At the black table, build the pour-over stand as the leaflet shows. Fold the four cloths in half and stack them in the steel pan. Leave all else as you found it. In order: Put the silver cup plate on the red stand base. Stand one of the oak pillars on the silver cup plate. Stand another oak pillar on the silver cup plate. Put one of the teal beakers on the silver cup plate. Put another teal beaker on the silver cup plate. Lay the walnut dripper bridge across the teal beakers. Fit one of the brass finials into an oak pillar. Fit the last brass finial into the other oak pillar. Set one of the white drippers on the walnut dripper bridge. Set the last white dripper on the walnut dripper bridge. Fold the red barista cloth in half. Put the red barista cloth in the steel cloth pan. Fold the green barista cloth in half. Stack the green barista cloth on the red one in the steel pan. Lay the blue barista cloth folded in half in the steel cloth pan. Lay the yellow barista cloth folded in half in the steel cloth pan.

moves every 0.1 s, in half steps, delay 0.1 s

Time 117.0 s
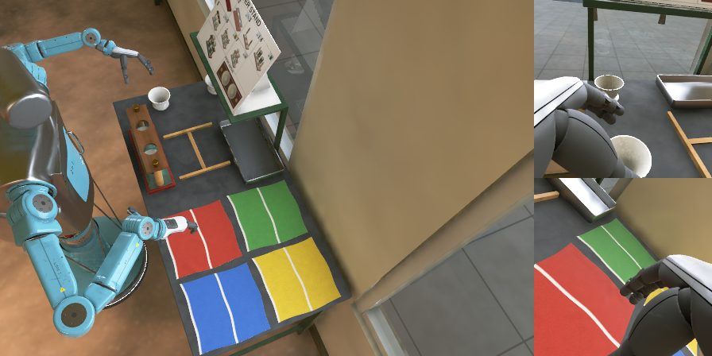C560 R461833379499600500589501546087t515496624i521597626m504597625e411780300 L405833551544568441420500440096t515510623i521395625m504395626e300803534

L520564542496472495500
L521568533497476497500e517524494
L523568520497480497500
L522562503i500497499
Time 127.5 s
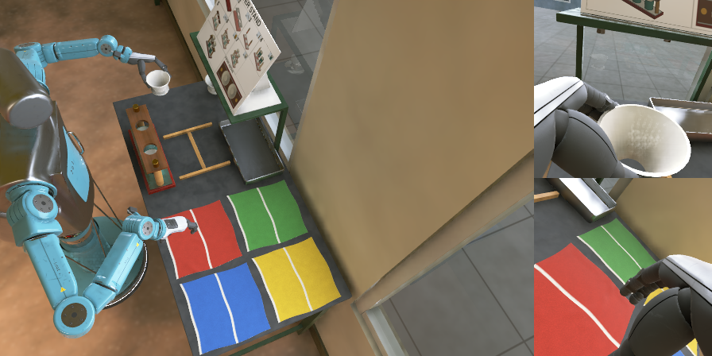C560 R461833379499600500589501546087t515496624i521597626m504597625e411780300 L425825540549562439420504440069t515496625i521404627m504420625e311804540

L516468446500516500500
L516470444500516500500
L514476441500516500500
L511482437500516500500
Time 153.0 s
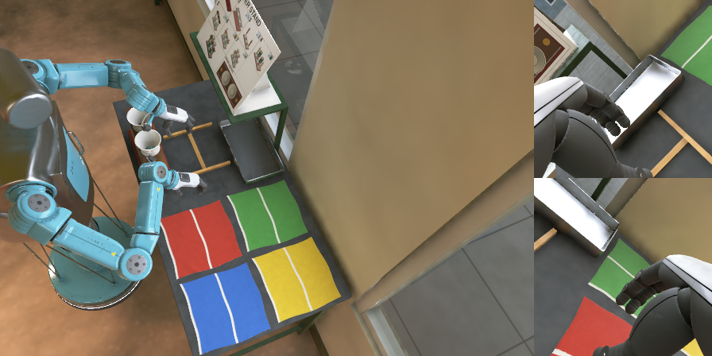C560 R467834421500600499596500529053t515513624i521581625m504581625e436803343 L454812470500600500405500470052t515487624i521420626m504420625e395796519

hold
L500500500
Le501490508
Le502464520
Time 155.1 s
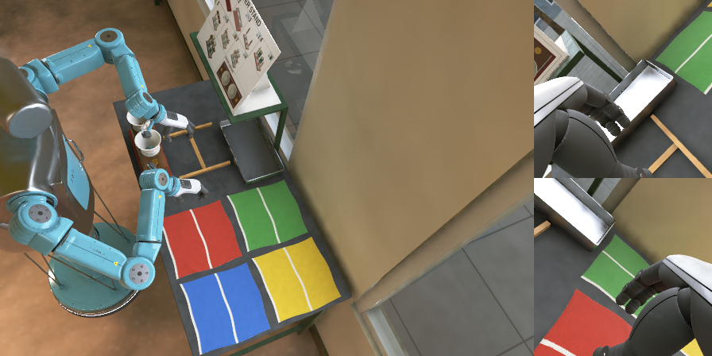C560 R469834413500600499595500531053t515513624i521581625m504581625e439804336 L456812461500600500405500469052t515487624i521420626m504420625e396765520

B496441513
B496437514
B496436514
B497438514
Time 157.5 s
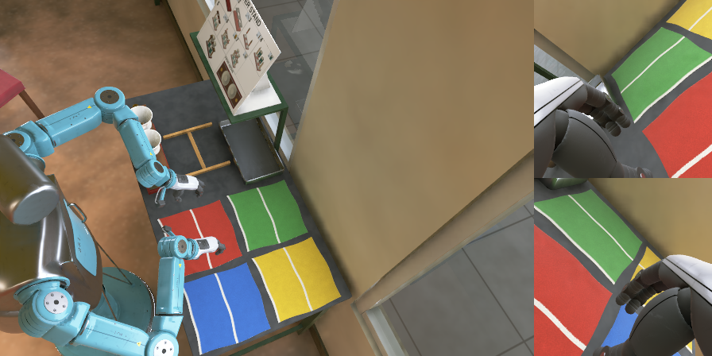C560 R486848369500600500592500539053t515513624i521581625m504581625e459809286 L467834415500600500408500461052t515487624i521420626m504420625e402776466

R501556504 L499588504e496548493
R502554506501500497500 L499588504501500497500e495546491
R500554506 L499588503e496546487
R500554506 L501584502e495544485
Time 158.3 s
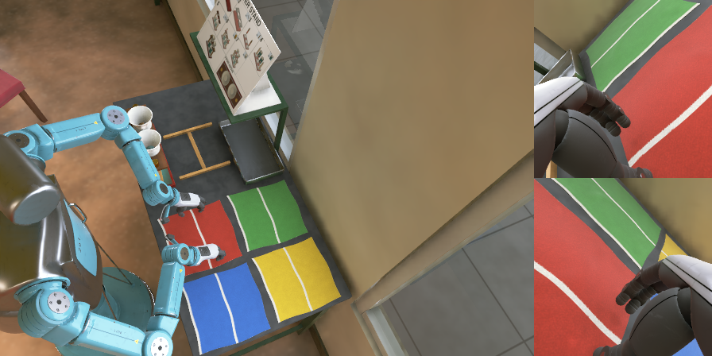C560 R487870371501600500592499539053t515513624i521581625m504581625e454817288 L467869417501600500408501461052t515487624i521420626m504420625e401795461

R500512500 L500518500
hold
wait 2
R500502500 L500502500
R500506500 L500506500
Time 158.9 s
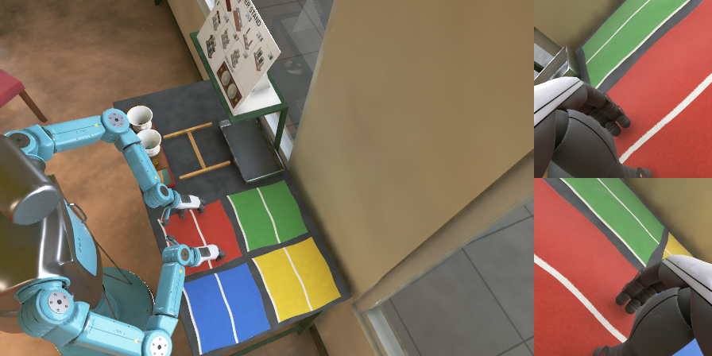C560 R487871371501600500592499539053t515513624i521581625m504581625e453817288 L467871417501600500408501461052t515487624i521420626m504420625e401796460

R500508500 L500508500
R500506500 L500506500
R500506500 L500506500
R500508500 L500506500
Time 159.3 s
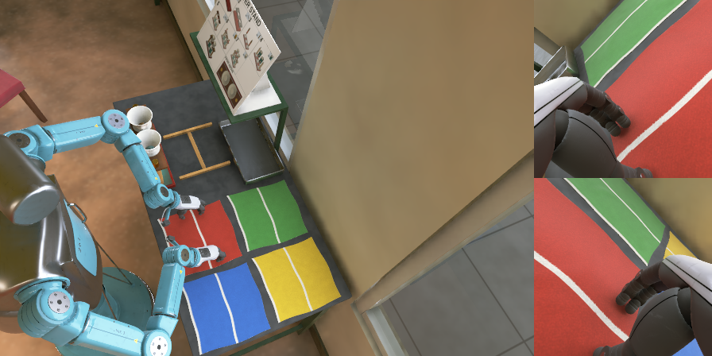C560 R487872371501600500592499539053t515513624i521581625m504581625e453818288 L467872417501600501408501461052t515487624i521420626m504420625e401797460

R500510500t500501500
Rt500503500i500497500m500497500 L500508500t500497500i500502500m500502500
R500508500t501507500i500496500m500498500 Lt501489499i500507499m500503499
Rt502520498i500488499m500494499 L500506500t502478497i500514498m500507499
Rt503532493i499481496m500489497 Lt503469493i500518496m500510498
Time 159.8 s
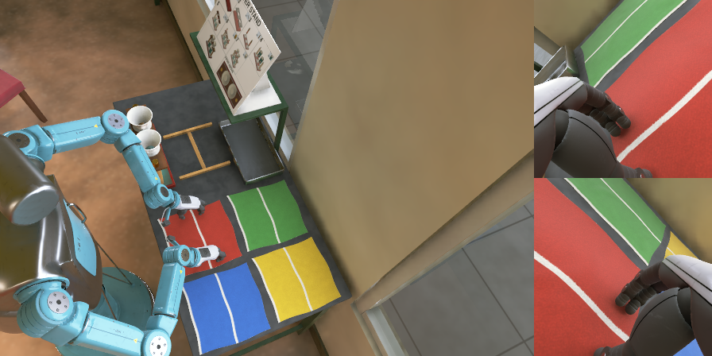C560 R487872371501600500592499539051t514513624i521578625m504580625e453818289 L468872417501600500408501461051t515487624i521422625m504421625e401797460

R502506499t503534491i499482495m500488497 Lt503470492i500516496m500511498
Rt503526492i500487496m500489498 L501504502t501487496i500508498m500509499
Rt498478505i501515504m500506503 Lt499502502i500501501m500506500
Rm500510504 L500500500t498509504i500497502m500503501
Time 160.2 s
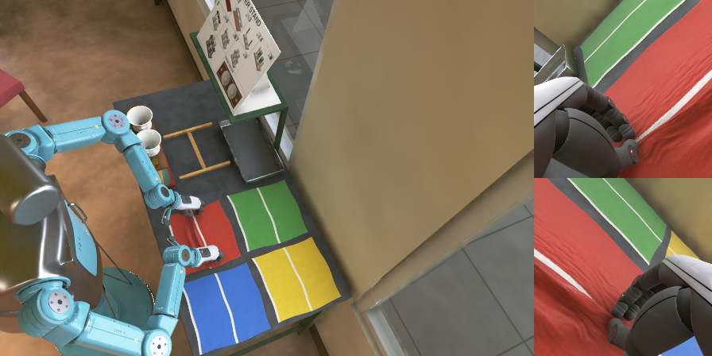C560 R487873371501600500592499539004t517544617i520559621m504568623e453818289 L468873417501600501408501461005t518456618i521441621m504431623e401797460

R500500500t498474505i500516503m500512503 L500500500t499506503i500499502m500503501
Rt500486502i500510501m500508502 Lt500501501i500501501m500504500
Rt500490501i500504500m500506501 Li500502500m500504500
Rt500491501i500499500 Lt500497500i500503500m500504500
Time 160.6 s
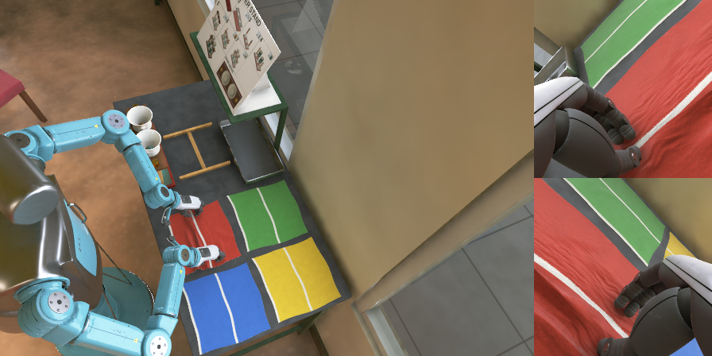C560 R487872371501600500592499539040t515521624i521577626m504576626e453818289 L468872417501600501408501461011t516463621i521439624m504434624e401797460

Lt500498500m500504500
Rt500492500 Lt500500501i500501500
Ri500499500m499502500 Lt500500501i500501500m500504500
Rt500502500i500497500m500499500 Lt500492497i500506498m500506498
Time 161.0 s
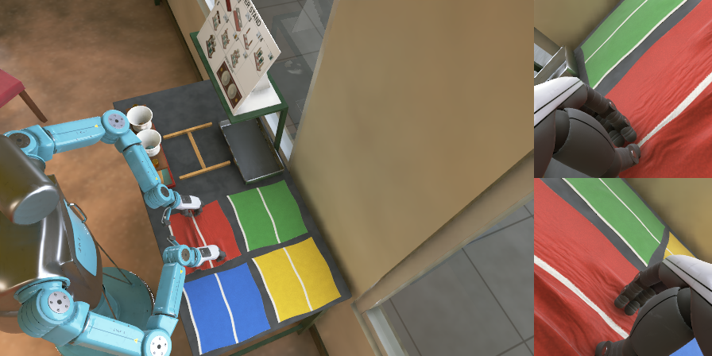C560 R487872371501600500592499539044t515518624i521576626m504578626e453818289 L468872417501600501408501461007t516461622i521442624m504436625e401797460

Rt501515498i500491499m500495499 L499504498t501486495i499509497m500508498
Rt502526494i500485496m500490497 L500506500t501490496i499507498
Rt503532491i500482495m500487497 L500504500t500497500i500503500m500503500
R500506500t501519494i500489497 Lt499513504i501492502m500496502
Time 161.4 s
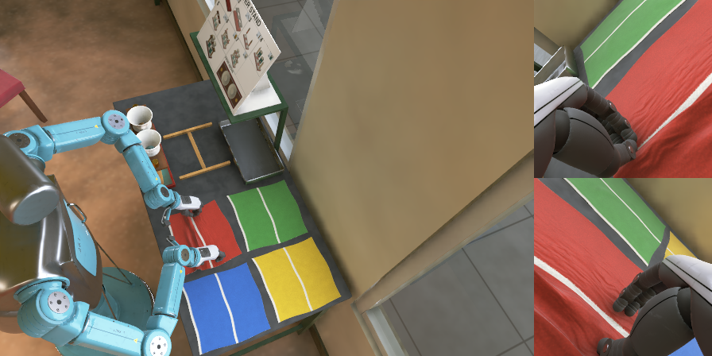C560 R487873371501600500592499539019t516534621i521564623m504572624e453818289 L468873417501600501408501461000t516455620i520446623m504442623e401797459

R500500500t500502501i500499501m500496500 L500500500i501490503m500495503
Rt499497502i500500501m500496500 Li501489503m500494503
Rt500499501i500498500m500496500 Lt500508502i501491503m500494503
Rt500502500i500496500m500495500 Lt500507502
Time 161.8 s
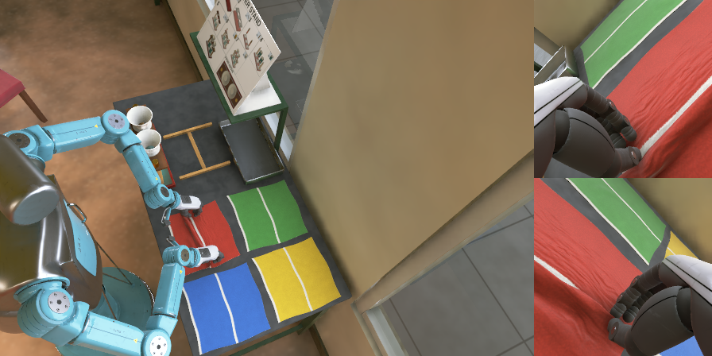C560 R487873371501600500592499539005t517542620i521559623m504567623e453818289 L468872417501600501408501461009t515464623i521440625m504440625e401797459

Rt500503500 Lt500507502i500493502m500495502
Rm500497500 Li500494501m500495501
Ri500497499m500497500 Lt500506501
Rt500500501i500498500m500498500 L501506502t500506501
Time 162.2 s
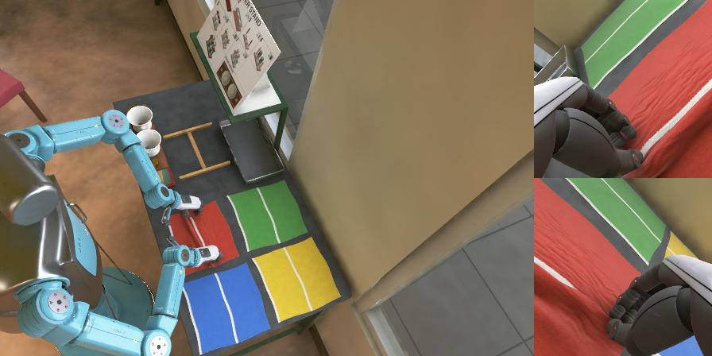C560 R487873371501600500592499539002t517543620i521557623m504562624e453818289 L468872417501600500408501461014t515467624i521437626m504438626e401797460

Rt499497502i500500501m500500501 L505504503
Rt499496502i500501501 L510504505t500506501i500496501m500498501
Rt499496502 L518504509t500506501i500497501
Rt499496502i500502501 L523504512m500499501
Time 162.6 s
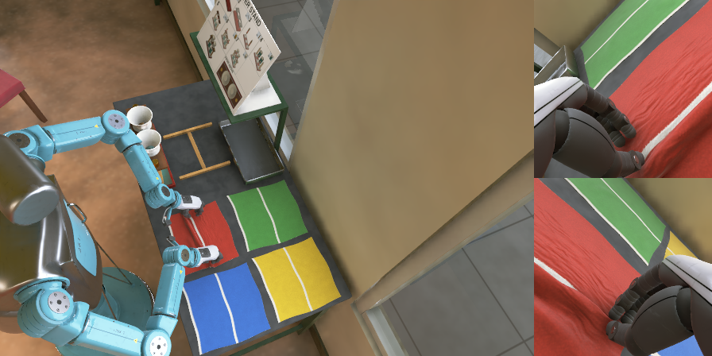C560 R487873371501600500592499539004t516540622i521557624m504561624e453818289 L469872417501600500408501461018t515469625i521436626m504436626e401797459

L525504513t500501500i500499500
L525504513t500496499m499500500
Rm500499501 L525502513t500492499i500500499m499500500
L523502514t500489498i500501499m500501500
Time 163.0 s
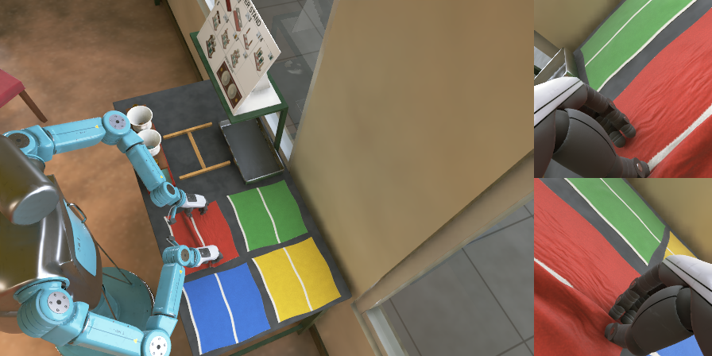C560 R487873371501600500592499539006t516539623i521558625m504561625e453818289 L473872419500600500408500461028t515479626i521435626m504436626e402797458

L518502509t501490498i500502499
L513502506t501490498i500502500
Li500502500
Lt500499500
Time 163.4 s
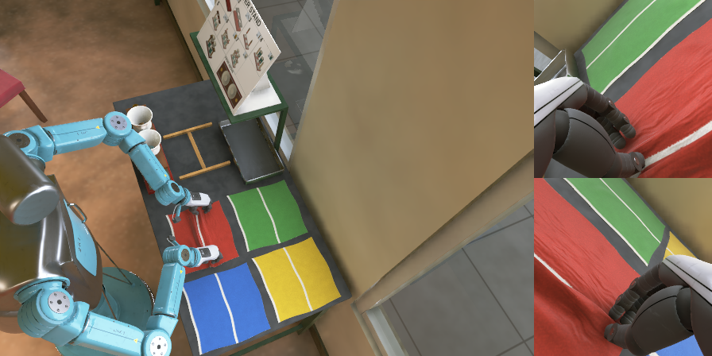C560 R487873371501600500592499539006t515538624i521559625m504560625e453818289 L477872421501600500408501461014t516467624i521437625m504439625e403796457

Lt499502500
Lt499502501
hold
Lm500498500
Lt500501500
Lm500498500
L500498500t500503500i500498500m500496500
L500494500t500504500
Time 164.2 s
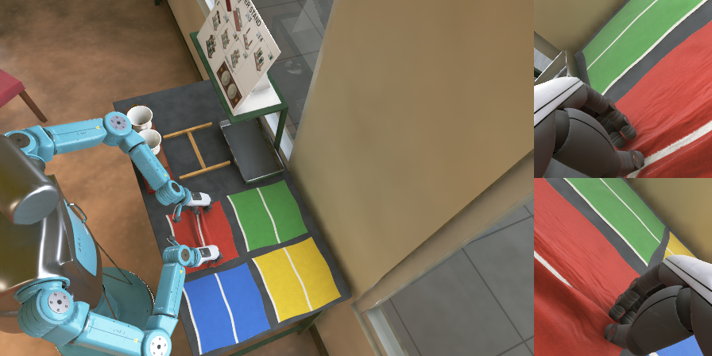C560 R487873371501600500592499539006t515538624i521559625m504560625e453818289 L477872421501600500408501461015t515468624i521438625m504438625e403796457

L499490498t500505500i500496500m500495500
L497488499m500498500
L496486499t500505500i500495500m500496500
L493484498t500506500i500494500m500495500
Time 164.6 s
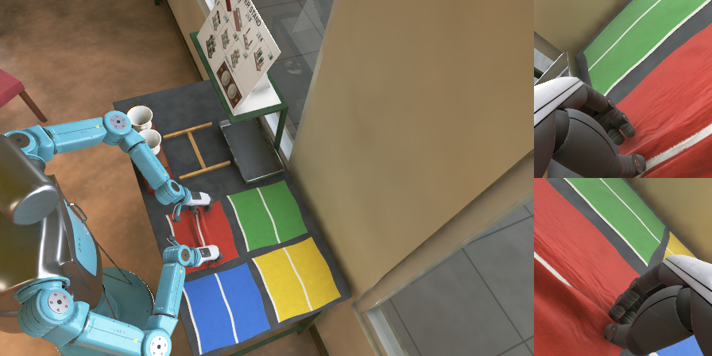C560 R487873371501600500592499539006t515538624i521559625m504560625e453818289 L476870420501600501408501461024t515473624i521434625m504433625e403795458

L490486495m500496500
L486490494t500508500i500491500m500492500
L486496494t500504500i500496500m500497500
L487498494t500508500i500492500m500493500
